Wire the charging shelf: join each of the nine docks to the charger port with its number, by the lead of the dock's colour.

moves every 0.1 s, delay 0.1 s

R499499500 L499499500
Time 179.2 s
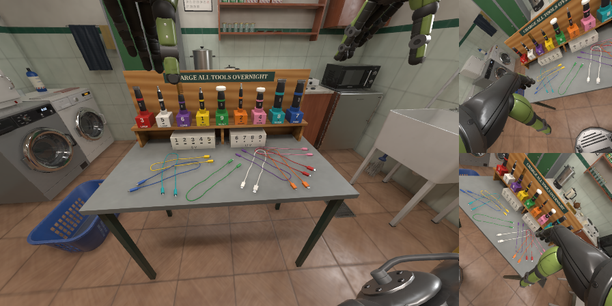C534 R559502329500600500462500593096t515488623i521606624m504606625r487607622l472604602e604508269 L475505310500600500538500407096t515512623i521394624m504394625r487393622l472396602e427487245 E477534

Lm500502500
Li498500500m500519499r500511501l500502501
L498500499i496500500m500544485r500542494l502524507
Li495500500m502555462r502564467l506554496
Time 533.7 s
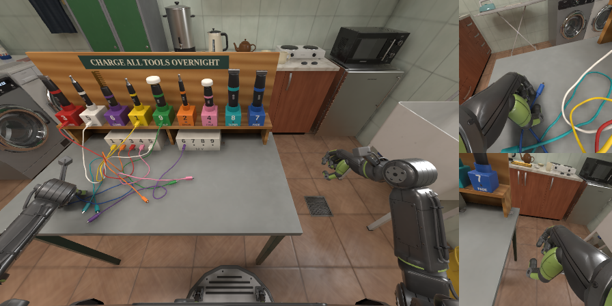C546 R582611336458589516528496596017t517525607i517569607m506544574r490540566l479539560e600615244 L343637328491589546599503513013t517473606i517433608m507457574r490459563l478460557e375597232 E500546

L500496500r500500502l500500502
L500490500r500500502l500500502
L500488500500497500500
L500492500500493500500
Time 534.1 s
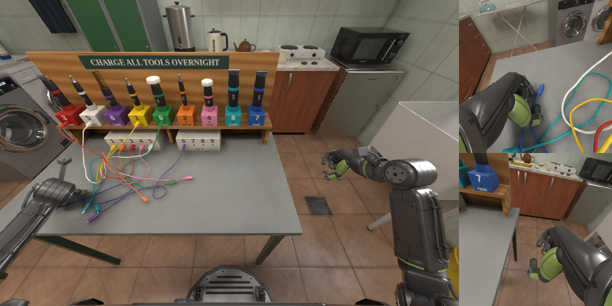C546 R582611336458589516528496596017t517525607i517569607m506544574r490540566l479539560e600615244 L343635328491589545599503513013t517473606i517433608m507457574r490460565l478461559e375596233 E500546

L500495502500489500500
L500497502500485500500
L499496502500482500500e506507523
L499496502500481500500
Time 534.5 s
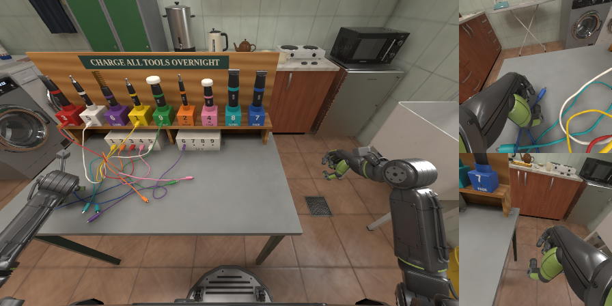C546 R582611336458589516528496596017t517525607i517569607m506544574r490540566l479539560e600615244 L343633328483589543595503532013t517473606i517433608m507457574r490459566l478461560e377599241 E500546

L499496502500481500500
L500496502500481500500
L499496502499482500500
L499497502499483500500
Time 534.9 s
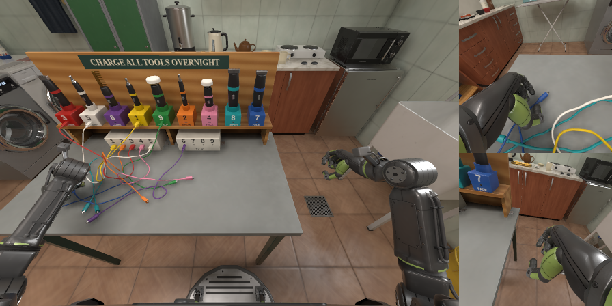C546 R582611336458589516528496596017t517525607i517569607m506544574r490540566l479539560e600615244 L342632329472589536582502558013t517473606i517433608m507457574r490459566l478461560e382602252 E500546

L499497501500486500500
L499497501500489500500
L500498500500493500500
hold
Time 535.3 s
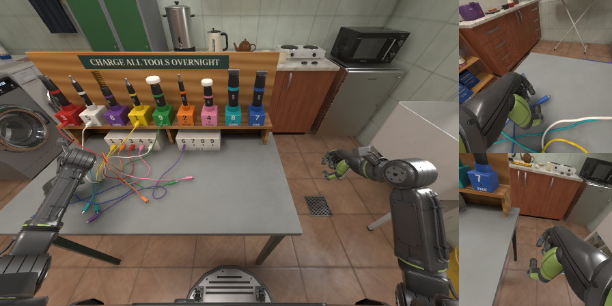C546 R582611336458589516528496596017t517525607i517569607m506544574r490540566l479539560e600615244 L341631330465589530569503573013t517473606i517433608m507457574r490459566l478461560e385603260 E500546

hold
hold
L494504503500500501500
L488510506
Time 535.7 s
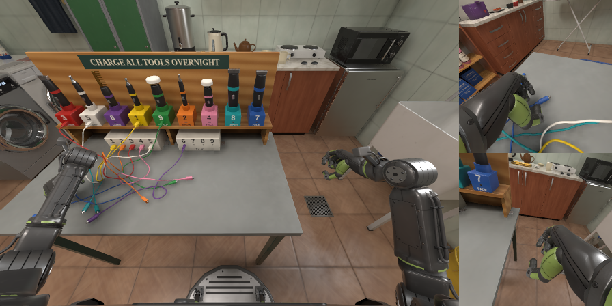C546 R582611336458589516528496596017t517525607i517569607m506544574r490540566l479539560e600615244 L340632330465589529568503573013t517473606i517433608m507457574r490459566l478461560e385603261 E500546

L490512505
L495511503
L499511501
L500510499
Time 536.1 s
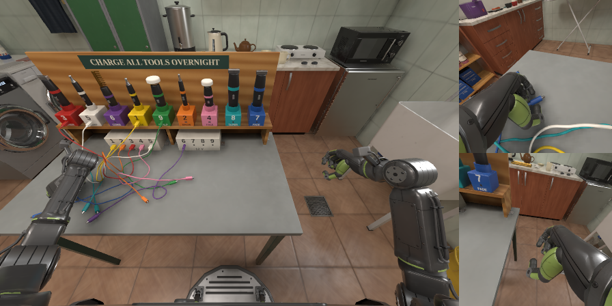C546 R582611335458589516528496596017t517525607i517569607m506544574r490540566l479539560e600615244 L337638332464589529568503573013t517473606i517433608m507457574r490459566l478461560e387604262 E500546

L500506499
hold
hold
hold
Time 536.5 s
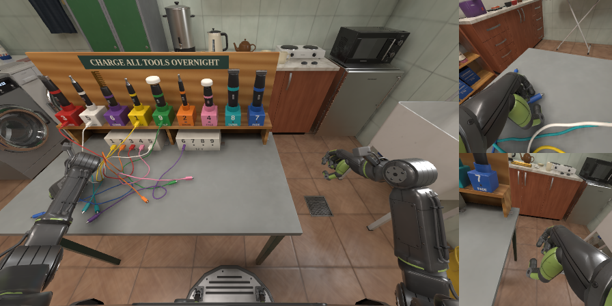C546 R581611336458589516528496596017t517525607i517569607m506544574r490540566l479539560e599615244 L337639332464589529568503573013t518473606i517433608m507457574r490459566l478461560e387604262 E500546

Lt500500501
Lt500496501i501505500
hold
Li501505500
Lt499498500i500505500
Lt499498500i500505500
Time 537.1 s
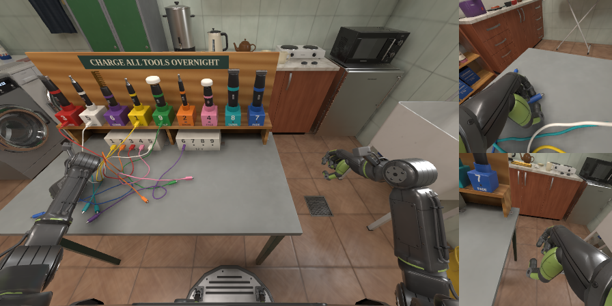C546 R581611336458589516528496596017t517525607i517569607m506544574r490540566l479539560e599615244 L337639332464589530568503573007t518469606i518438608m507457574r490459566l478461560e387604262 E500546

Lt499498500i500505500
Lt500497501i501505500
L500500499t499499500i500501499
Lt501492497i502509495m500500499r500500499l501500499
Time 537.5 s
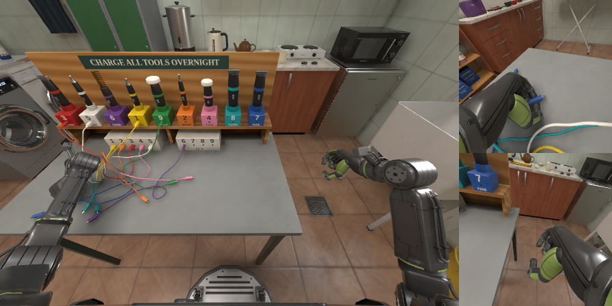C546 R581611336458589516528496596017t517525607i517569607m506544574r490540566l479539560e599615244 L337639332464589529568503573003t518467606i518443609m507457574r490459566l478461560e387604262 E500546

Lt501483491i503516489m500500497r500500497l501500497
L500499499500500501500t503478487i505521485
L500493499503500503500m500500497r500500497e496498495
L500486499505500505500t502480488i504519487m500500497r500500497l500500498
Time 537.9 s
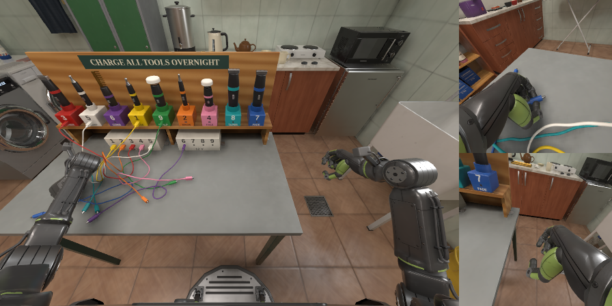C546 R582611335458589516528496596017t517525607i517569607m506544574r490540566l479539560e600615244 L337639332463588530568503573000t518465606i519444608m507457571r490460563l479461557e386604261 E500546

L501476499507500507500t501485491i503516490m500500497l501500498
L502471498508501508500t501489494i503512493m500500497r500500497l501499498
L503469497509505509500t501491495i502510494m500500497r500500497l500499498
L505471495509510509500m500500497l500500498
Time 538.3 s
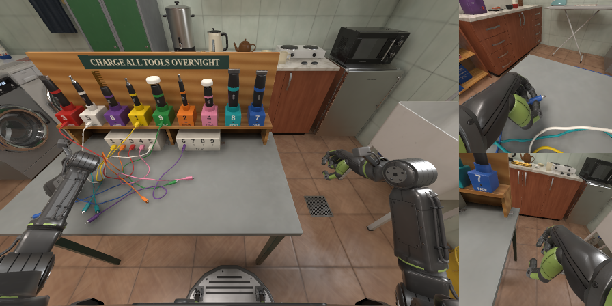C546 R582611335458589516528496596017t517525607i517569607m506544574r490540566l479539560e600615244 L337629332455580540569503573000t518465606i519444608m507457568r490460560l479460555e384603255 E500546

L508477494508513507500m500500497r500499497l500500498
L509484493507516505500e486492464
L509487493507517505500m500499498l500499498e486489462
L509487493507517504500
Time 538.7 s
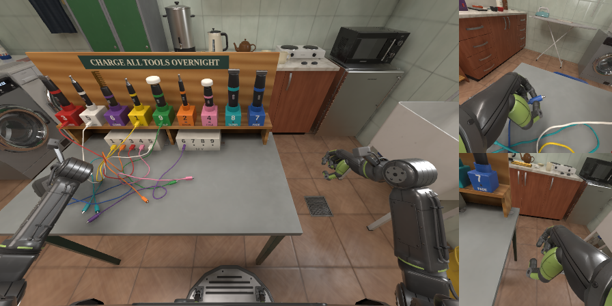C546 R582611336458589516528496596017t517525607i517569607m506544574r490540566l479539560e600615244 L340619330458570558582503557000t518465606i519444608m507457564r490459557l479460552e378600240 E500546

L509487493507517503500r499499499
L509487494508517503500
L509486494508517503500
L508487494508517502500
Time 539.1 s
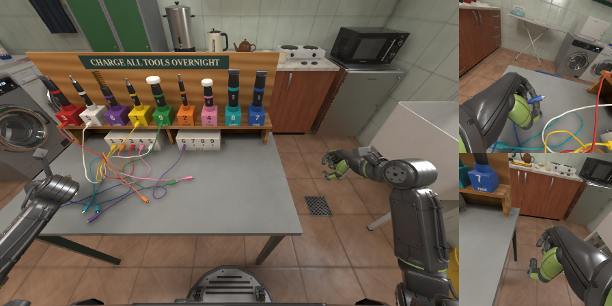C546 R582611336458589516528496596017t517525607i517569607m506544574r490540566l479539560e600615244 L345614329472560575594502534001t518465606i519444608m507456563r490458556l478459551e376597224 E500546

L508487494508517502500
L508487494508517501500e506495467
L508487494509516501500e506493470
L508487495509517500500e507493472
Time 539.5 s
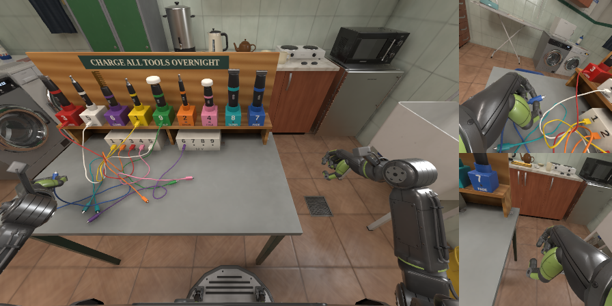C546 R582611336458589516528496596017t517525607i517569607m506544574r490540566l479539560e600615244 L349608327492550586600502508001t518465606i519444608m507456563r490458556l478459551e378594210 E500546

L508487495508517499500e505491475
L507487495508517499500e502486478
L508487496509517499500e500482481
L508486496509517498500e497478484
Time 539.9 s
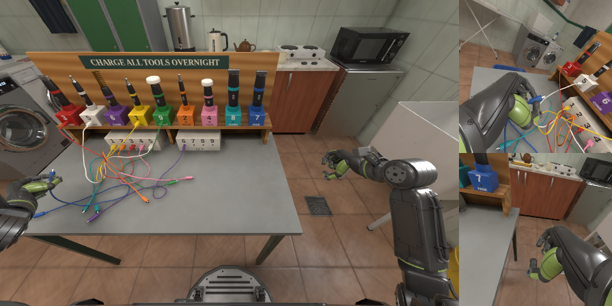C546 R582611336458589516528496596017t517525607i517569607m506544574r490540566l479539560e600615244 L353602325515539591598502483001t518465606i519444608m507456563r490458556l478459551e379588200 E500546

L508487496508517498500
L507488497507516498500
L505491499505510498500
hold
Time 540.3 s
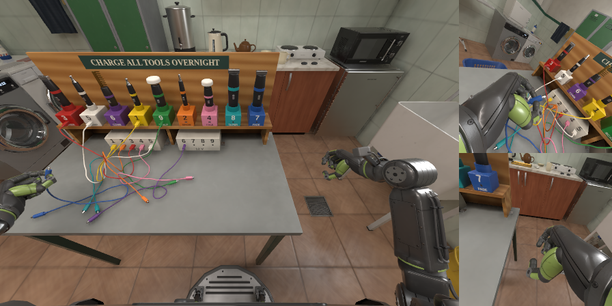C546 R582611336458589516528496596017t517525607i517569607m506544574r490540566l479539560e600616244 L357596323538528588592502460001t518465606i519444608m507456563r490458556l478459551e376578197 E500546

hold
hold
hold
hold
L500501501
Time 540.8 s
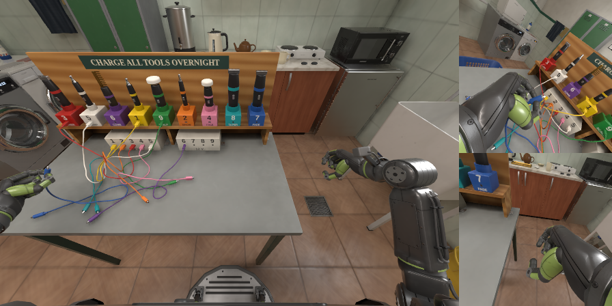C546 R582611336458589516528496596017t517525607i517569607m506544574r490540566l479539560e600615244 L358596323539527588591502459001t518465606i519444608m507456563r490458556l478459551e376578197 E500546

hold
L501500501
hold
hold
L502497500501502500500
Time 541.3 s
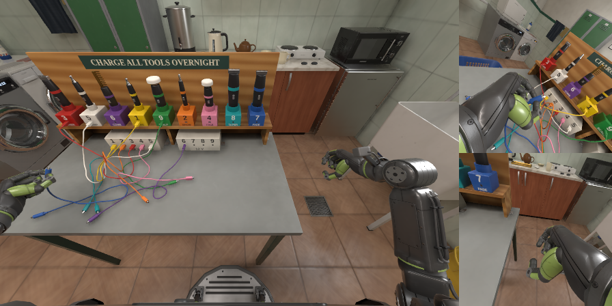C546 R582611336458589516528496596017t517525607i517569607m506544574r490540566l479539560e600615244 L358597323539527588591502459001t518465606i519444608m507456563r490458556l478459551e377579197 E500546

L502496499502505499500
L502496499502506499500
L503495499502505499500
L503493500503505499500
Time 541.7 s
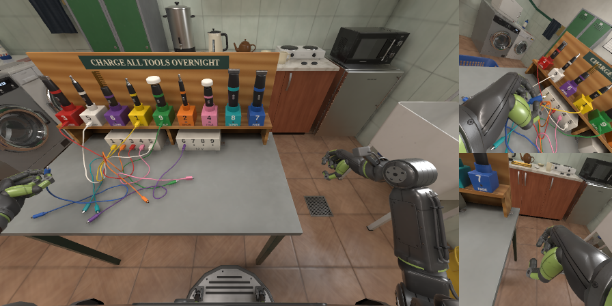C546 R582611336458589516528496596017t517525607i517569607m506544574r490540566l479539560e600616244 L359595323545524586588502453001t518465606i519444608m507456563r490458556l478459551e375574197 E500546

L503494500503505499500
L505494499503508498500
L507491498504514496500e499503503
L508489497505517495500
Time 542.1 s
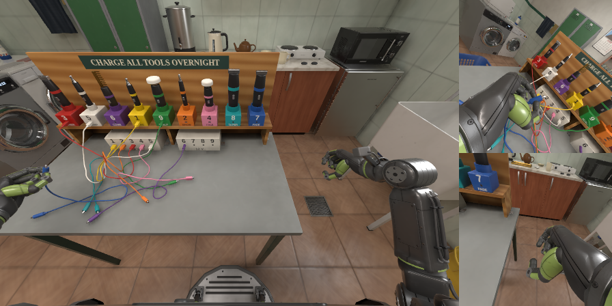C546 R582611336458589516528496596017t517525607i517569607m506544574r490540566l479539560e600616244 L361592322555518582583502444001t518465606i519444608m507456563r490458556l478459551e374572198 E500546

L508488498505517494500
L510487499505517494500
L512487499505517494500
L517487501505517494500
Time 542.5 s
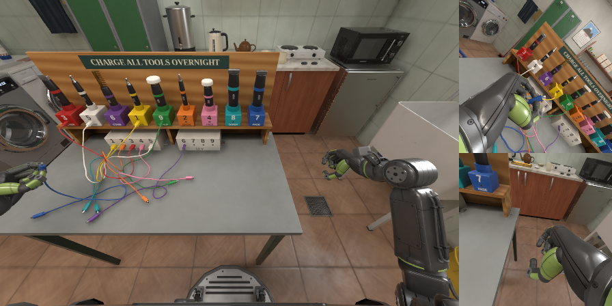C546 R582611336458589516528496596017t517525607i517569607m506544574r490540566l479539560e600615244 L365587320575507565565501424001t518465606i519444608m507456563r490458556l478459551e372572202 E500546

L523486503505517493500
L530487505504517493500
L537488508503517493500
L543488510503518493500
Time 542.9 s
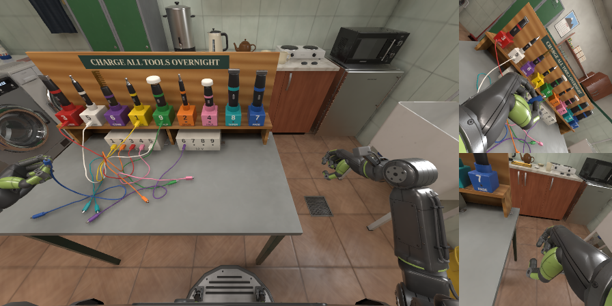C546 R582611336458589516528496596017t517525607i517569607m506544574r490540566l479539560e600615244 L377581321590495544544501410001t518465606i519444608m507456563r490458556l478459551e369571210 E500546

L546488510503518493500
L547489510502516493500
L548489511501515493500
L545494512500509498500
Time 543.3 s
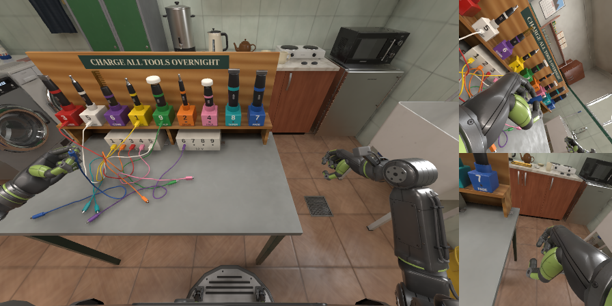C546 R582611336458589516528496596017t517525607i517569607m506544574r490540566l479539560e600615244 L397576324597483519519500402001t518465606i519444608m507456563r490458556l478459551e365569220 E500546

L541503514499500505500
L532509513498493510500t501488494i503513492m500499499r500499499l500499500
L522511510498488512500t501486493i503515491
L516513509498486513500t502484491i504516489
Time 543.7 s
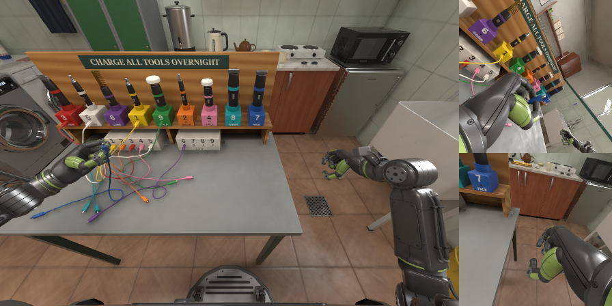C546 R582611336458589516528496596017t517525607i517569607m506544574r490540566l479539560e600615244 L413578330597491520521500402001t518465606i519444608m507455563r490458556l478458551e365569222 E500546

L514513508497486513500t502482489i504518487
L514512509496486513500t501486493i503515491l500500499
L514512509495486512500t501490495i502512494r500499499
L515513510494486512500t501491495i502511494r500499500
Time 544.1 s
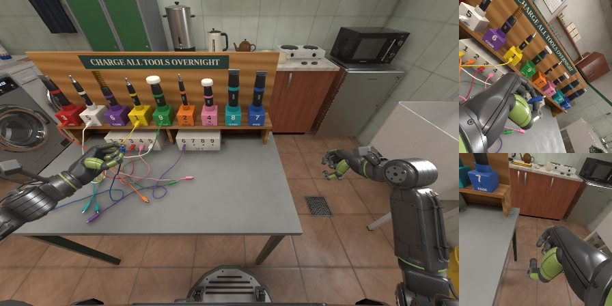C546 R582611336458589516528496596017t517525607i517569607m506544574r490540566l479539560e600615244 L419584334591511541541502409001t518465606i519444608m507455562r490457555l478458551e365571221 E500546

L516513510494485512500
L515513510494486511500t502489494i498511493l501500501
L514512510493487510500t502490494i497510493
L513511509493487509500t503490495
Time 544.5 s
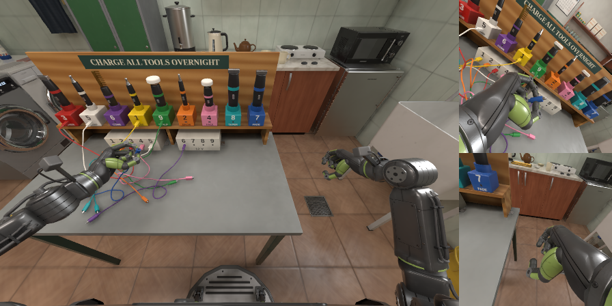C546 R582611336458589516528496596017t517525607i517569607m506544574r490540566l479539560e600615244 L425591339577529557559502419001t517466606i522445608m507455562r490456556l478458551e365573229 E500546

L511510508494488508500e501508526
L510509507494490507500i502510494e507523522
L512510508493490507500e515538525
L515512509491488508500
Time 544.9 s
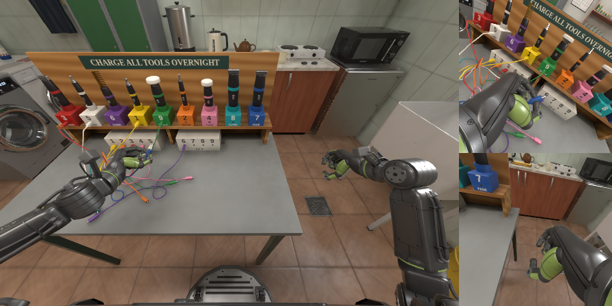C546 R582611336458589516528496596017t517525607i517569607m506544574r490540566l479539560e599616244 L429596343562543565572503430001t518466606i519444608m507455562r490456556l478458551e368583239 E500546

L517512510490487509500
L517513511490486509500t502489494i503511494
L516513512490486508500
L516513511489486507500i501511493
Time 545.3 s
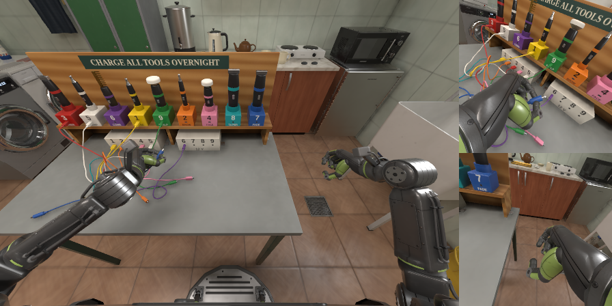C546 R581611336458589516528496596017t517525607i517569607m506544574r490540566l479539560e599615244 L436603348542559569584503446001t518466606i523444608m507455562r490456556l478458551e383602257 E500546

L515513511488486506500
L515513511488486506500t503488494i494510493
L515513511489486505500t504489494
L515513511488485505500
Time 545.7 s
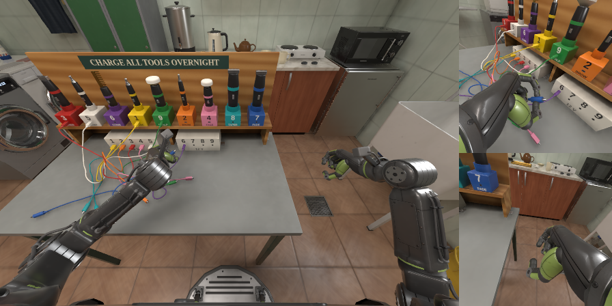C546 R581612335458589516528496596017t517525607i517569607m506544574r490540566l479539560e599615244 L442610353522574563593503464000t516465606i525446608m507455562r490456556l478458551e402609274 E500546

L514511511489486504500e545506527
L513509511490488503500e562521510
L511510510490489502500e574526499
L511516512489488502500t505487493i497513492e565513502
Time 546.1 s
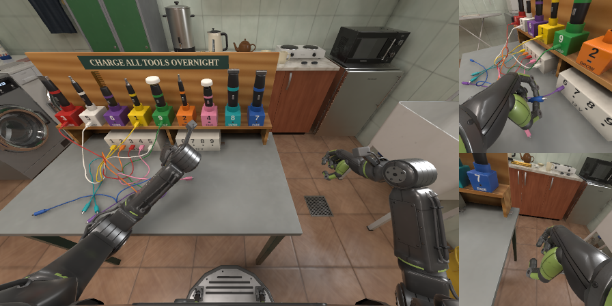C546 R581612335458589516528496596017t517525607i517569607m506544574r490540566l479539560e599615243 L447615358507585553598503482001t517465606i525445608m507455562r490456556l478458551e428616281 E500546

L511520518490488502500t505485491i497515490e551498511
L508524523492490501500t505483489i499516489
L504525526495494500500t504481488i502517488
L501521523498497500500t503479487i503519487e507489513
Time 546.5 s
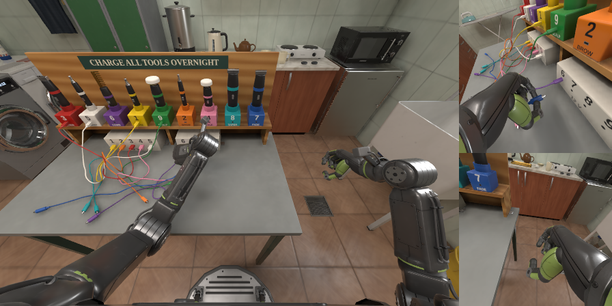C546 R581612335458589516529496596017t517525607i517569607m506544574r490540566l479539560e599615243 L451625366497591540600504497001t520465606i519444608m507455562r490456556l478458551e444613286 E500546

L500515517i505519486
L498508509t502479487i504520486
Lt502480488i504518487
Lt501484491i503515491m500500499r500500499l500500499
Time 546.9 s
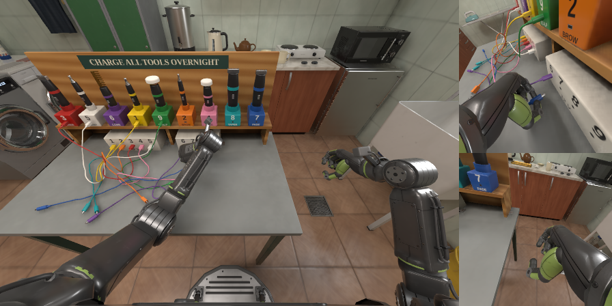C546 R581611335458589516528496596017t517525607i517569607m506544574r490540566l479539560e599615243 L452631373497592539600504499000t521465605i519444608m507455562r490456556l478458551e445611288 E500546

Lt501488494i502511494
Lt501490495i502509495
Li501510494
L498498499t501490495i500511493m500500501l500500501
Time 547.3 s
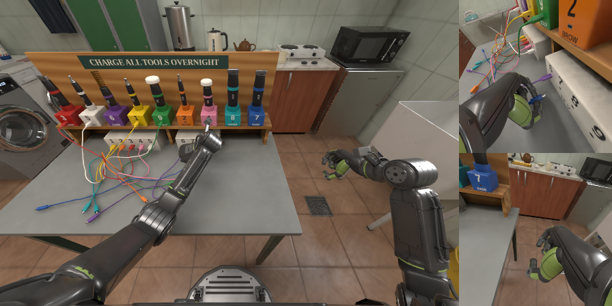C546 R581611335458589516528496596017t517525607i517569607m506544574r490540566l479539560e599615243 L452631373497592540600504499001t520465606i520444609m507455562r490456555l478458550e444611288 E500546

L498498498
L498498498i502510494
hold
hold
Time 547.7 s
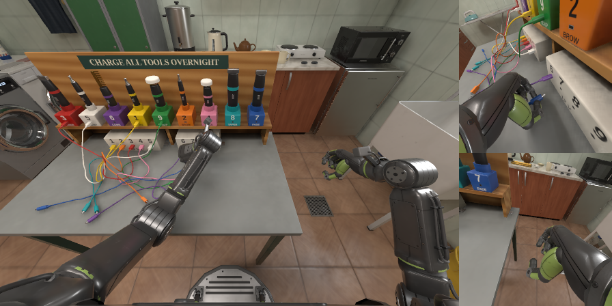C546 R581611335458589516528496596017t517525607i517569607m506544574r490540566l479539560e599615243 L451631372497592540600504499001t521465606i518444608m507455562r490456555l477458551e444611288 E500546

L499501509501501500500
L499503518502502500500
L499503519502502500500
L499502517502502500500t500489495i502511493r500500501l501500500
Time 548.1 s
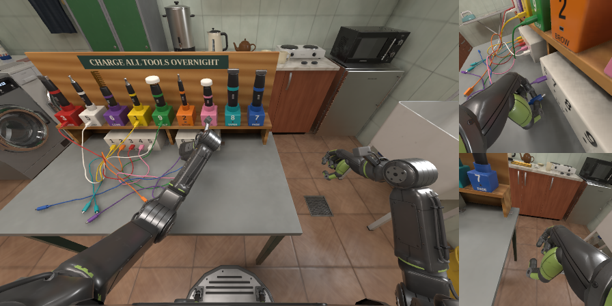C546 R581611335458589516528496596017t517525607i517569607m506544574r490540566l479539560e599615243 L451632379497591541600504497001t521465606i518444608m507455562r490456555l477458551e445609291 E500546

L499501512502502500500t500490496i502510494
L499499507
L500497503
Lt501489495i502511493
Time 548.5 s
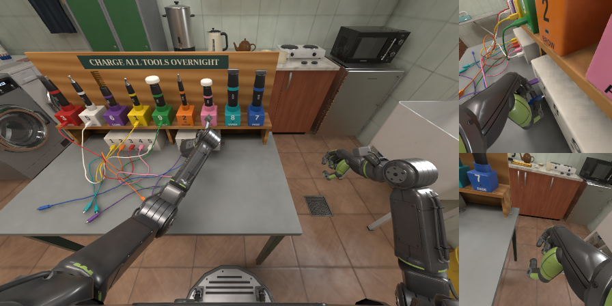C546 R581611335458589516528496596017t517525607i517569607m506544574r490540566l479539560e599615243 L451632382498590543600504495001t519465606i518444608m507455562r490456556l478458551e446607293 E500546

L500499501t502487493i503513491
L499502502t502485492i504515490
L499499503t502483490i504517488
L499495503t503481489i505519487
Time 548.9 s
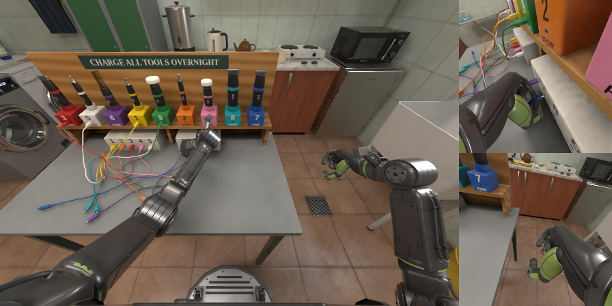C546 R581611336458589516528496596017t517525607i517569607m506544574r490540566l479539560e599615244 L451633383498590543600505495001t519465606i519444608m507455562r490456556l478458551e446607293 E500546

L500495503t503479487i505520485
L500496503
hold
hold
